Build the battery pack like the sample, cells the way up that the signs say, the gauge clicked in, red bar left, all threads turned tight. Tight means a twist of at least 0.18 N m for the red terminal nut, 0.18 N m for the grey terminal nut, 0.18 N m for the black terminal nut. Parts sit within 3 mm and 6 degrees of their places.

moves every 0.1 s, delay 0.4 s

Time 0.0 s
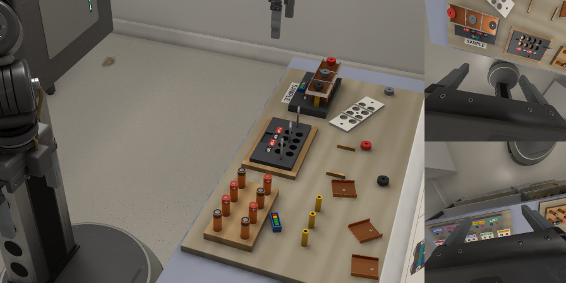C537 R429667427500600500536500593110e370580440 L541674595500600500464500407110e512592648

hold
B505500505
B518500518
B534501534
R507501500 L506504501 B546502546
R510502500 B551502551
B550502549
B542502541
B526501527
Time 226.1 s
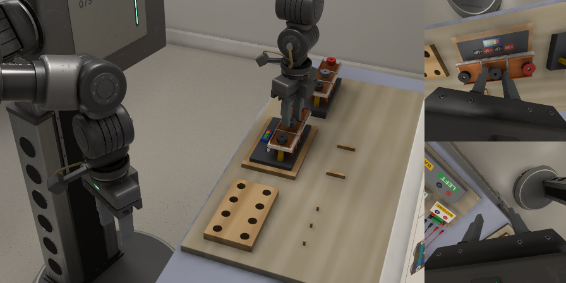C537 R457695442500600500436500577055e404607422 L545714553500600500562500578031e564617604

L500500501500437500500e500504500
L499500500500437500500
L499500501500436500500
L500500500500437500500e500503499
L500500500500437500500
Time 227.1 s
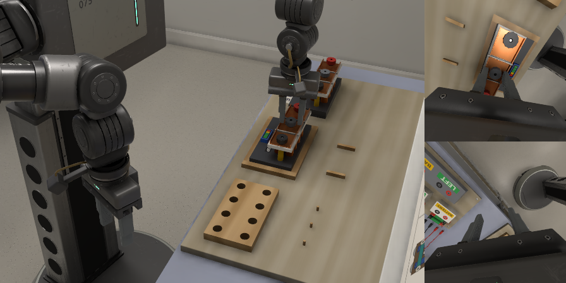C537 R457695442500600500436500577055e404607422 L545714553500600500401500513031e565621605

hold
L500499500500504500500
L500499500500523501492
L500499501500545501500
L500500501500559500500e499495500
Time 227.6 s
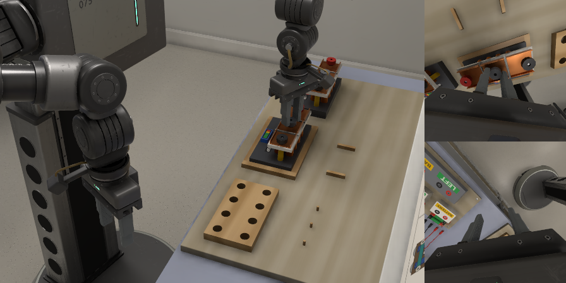C537 R457695442500600500436499577055e404607422 L545714553500600500420500439024e565623605

L500500500500563500500
L500500500500564500500
L500500500500563500500e499495498
L500500500500563500500
L500500500500563500500
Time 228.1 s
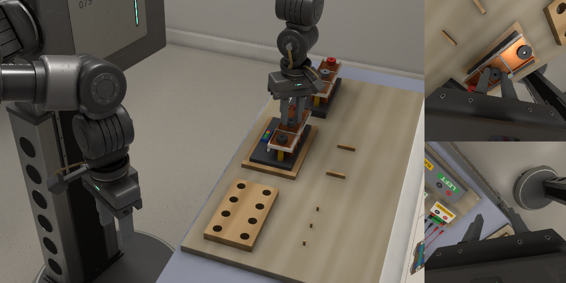C537 R457695442500600500436499577055e404607422 L545714553500600500401500484024e565622605

L500500500500563500500e499495499
L500499500500564500500
L500500500500563500500
L500500500500563500500e498495496
L500500500500564500500
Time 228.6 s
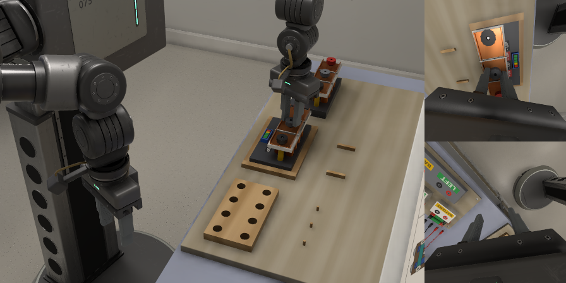C537 R457695442500600500436500577055e404607422 L545714553500600500437500578024e564620605

L500500500500563500500
L500500500500563500500
L500499500500563500500e498494497
L500500500500564500500
L500500500500564500500
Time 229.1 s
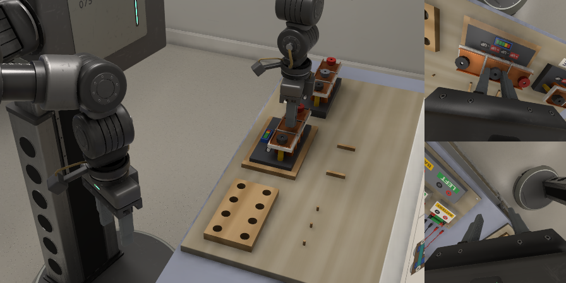C537 R457695442500600500436500577055e404607422 L545715553500600500537500593024e564617604

L500500500500564500500e498494497
L500500500500563500500
L500500500500563500500
L500499500500563500500
L500500500499563500500e498494498
